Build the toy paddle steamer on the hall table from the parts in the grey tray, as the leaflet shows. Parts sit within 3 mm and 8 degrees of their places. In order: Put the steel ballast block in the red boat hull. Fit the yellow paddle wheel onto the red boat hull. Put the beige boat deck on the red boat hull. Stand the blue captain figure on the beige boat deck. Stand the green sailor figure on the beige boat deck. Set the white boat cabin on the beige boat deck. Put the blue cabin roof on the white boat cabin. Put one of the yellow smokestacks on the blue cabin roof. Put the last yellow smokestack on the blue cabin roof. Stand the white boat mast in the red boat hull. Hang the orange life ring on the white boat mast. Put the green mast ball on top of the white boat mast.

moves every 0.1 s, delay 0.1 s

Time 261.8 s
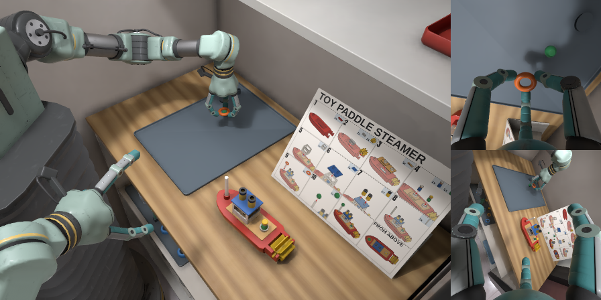C549 R452640347528553580595474483142t500418647i571541647m429541647e401647252 L499700471500600500511500599035t500525647i523487647m478487646e433654493

L500479435499479500500
L501480435499479500500
L501480435500479500500
L500480435500478500500e535489473
L500479436499478500500e536489469
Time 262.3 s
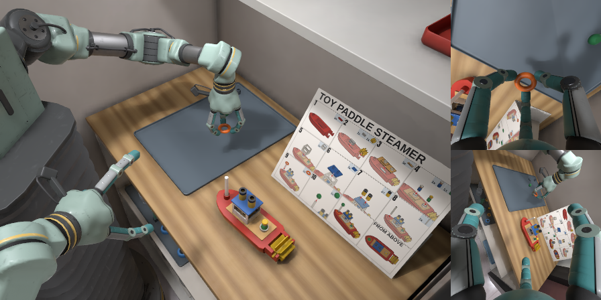C549 R452640347528553580595474483142t500418647i571541647m429541647e401647252 L500692442499600500481500598035t500525647i523487647m478487646e445650486

L500480436499479500500e536489465
L501480436499479500500e536486462
L501480435500479500500e535484460
L501480437500479500500i492504497m506505498e533484457
L500483442499481500500
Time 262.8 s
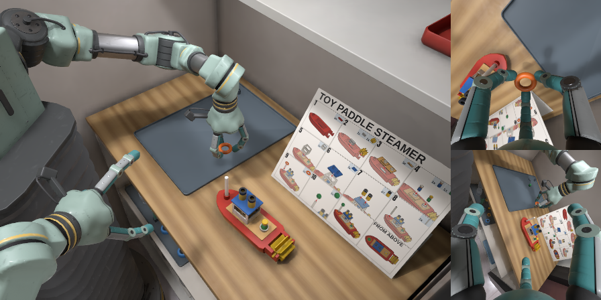C549 R452640347528553580595474483142t500418647i571541647m429541647e401647252 L500684414499600500451500587035t500525647i523487647m478487646e460644472

L500486450499483501500
L499492462499487500500
L499498473500491500500i494505497m508504497
L499504486
L499508494499498500500
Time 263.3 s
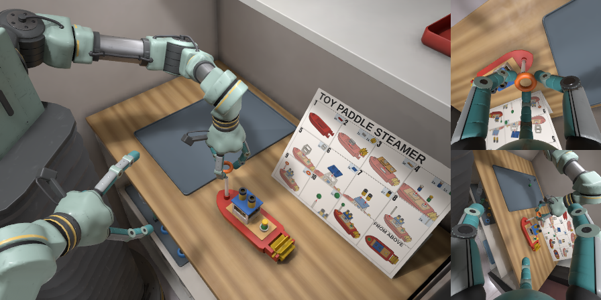C549 R452640346528553580595474483142t500418647i571541647m429541647e401647252 L500681396499600500433500575034t500525647i522487646m478488647e469638458

L499510499
L499511500
L499508501e497511495
L499505501e498509495
hold
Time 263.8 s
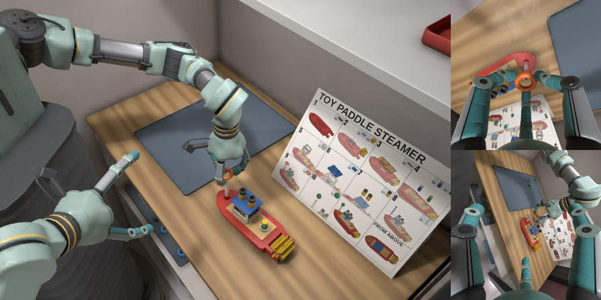C549 R452640347528553580595474483142t500418647i571541647m429541647e401647252 L500685395499600499433500574034t500525647i522487646m478488647e468642456

L499500500
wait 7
L499499501
L499499502
hold
hold
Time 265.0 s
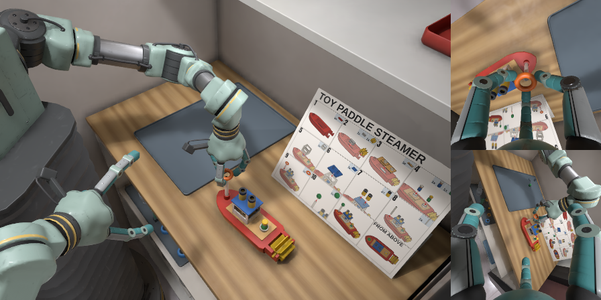C549 R452640347528553580595474483142t500418647i571541647m429541647e401647252 L500686395499600499433500574034t500525647i522487646m478488647e468643456

hold
L499500500501500500500
L500503500502500500500
L500509500
L500516501m508503498
L499523501
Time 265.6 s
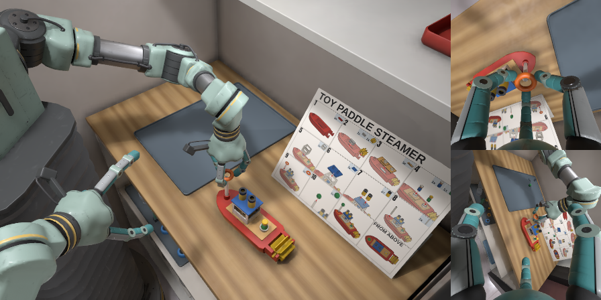C549 R452640347528553580595474483142t500418647i571541647m429541647e401647252 L501687395499600500433499574034t500525647i522487646m478488647e468643455

L499526501
L499527501e490523491
L499527501e490523491
L499527500e489522491
L499526500e490520491
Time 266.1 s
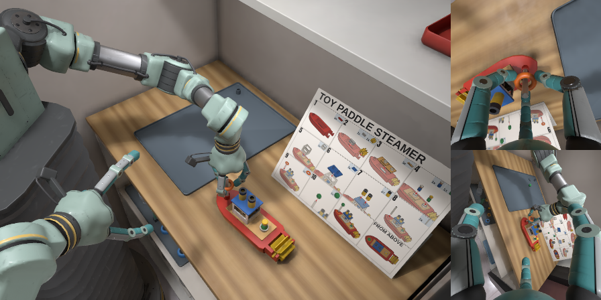C549 R452640347528553580595474483142t500418647i571541647m429541647e401647252 L501698395498600501433499574034t500525647i523487646m478487647e464652453

L499523500e491517492
L498519501e493514493
L498513501e495510495
L499507501
hold
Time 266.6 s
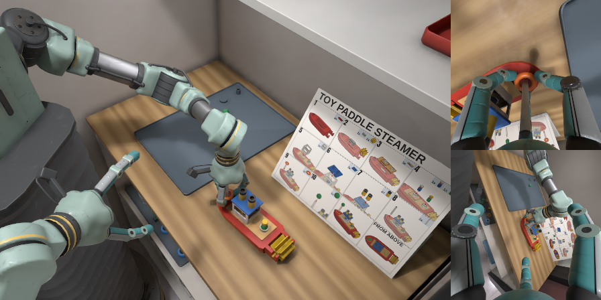C549 R452640347528553580595474483142t500418647i571541647m429541647e401647252 L501709395498600501433499574034t500525647i523487646m479487647e460659451

hold
Lm506504497
hold
hold
Lt500497499i496502499m503502499
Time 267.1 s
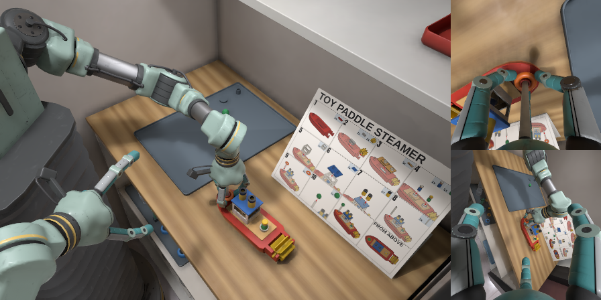C549 R452640346528553580595474483142t500418647i571541647m429541647e401647252 L501709395499600501433499574034t500525647i523488646m479488646e459659451

Lt500499500i500500501m500500501
Lt500502500i501499500m499499501
Lt500503500i503499500m498498501
Lt500504499i504498499m496498500
Lt500503500
Lt500502500m495497500
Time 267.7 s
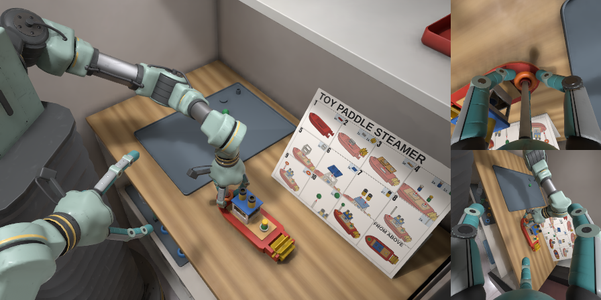C549 R451640347528553580595474483142t500418647i571541647m429541647e401647252 L501709395499600500433499574039t500528647i525486646m478487646e459659451

Li501499500m495497501
Lm495497501
Lm495497502
L499498501i499501501
L499496501m496497502
L499488501
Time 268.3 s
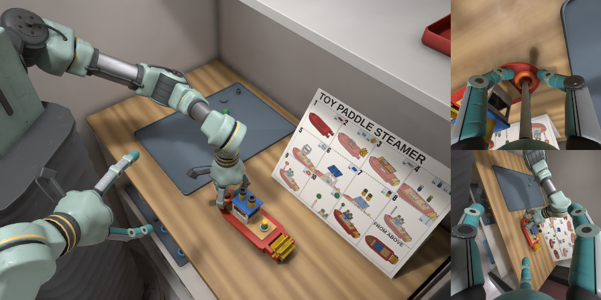C549 R451640347528553580595474483142t500418647i571541647m429541647e401647252 L501709395499600500433499574044t500530647i527485646m475486646e459659451

L499476500i499500500m497498501
L499464500m500500499
L499456500i500499500m501501499
L499453500
L499452501m501501500e517467503
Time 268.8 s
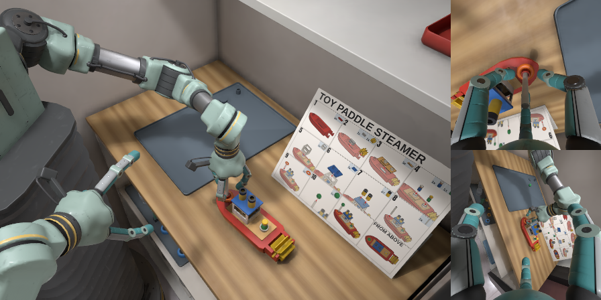C549 R452640347528553580595474483142t500418647i571541647m429541647e401647252 L501697395499600500433499574045t500530647i526486647m473484647e465649454

L499455503501499500500m501501500e514469504
L498461508501497500500
L498471518502494498500t500499500i499500500m502501500
L498484530503490497500
L497497542505487495500
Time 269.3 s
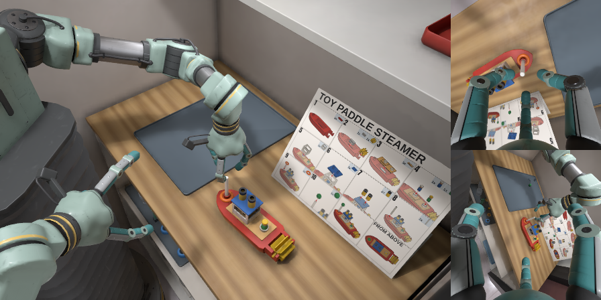C549 R452640346528553580595474483142t500418647i571541647m429541647e401647252 L501681399501600502430499571044t500530647i526485647m474485647e468637460

L496508552506483494500e483501535
L496514558507482493500e478506537
L496517560507480492500
L497518560508480492500
L496518560508480492500
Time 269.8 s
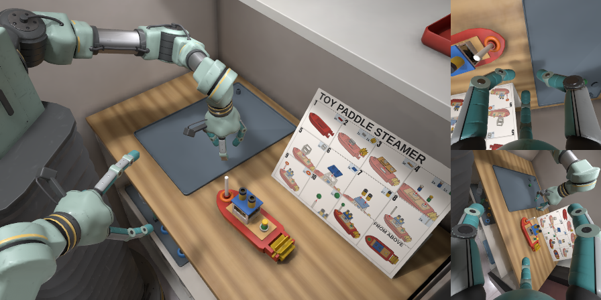C549 R451640347528553580595474483142t500418647i571541647m429541647e401647252 L500684420508599511415501553042t500529647i525485647m475485647e461638474

L496518560508481492500
L496517560507481492500e473505529
L496517560507481492500
L496518560508480492500
L497518560508480491500
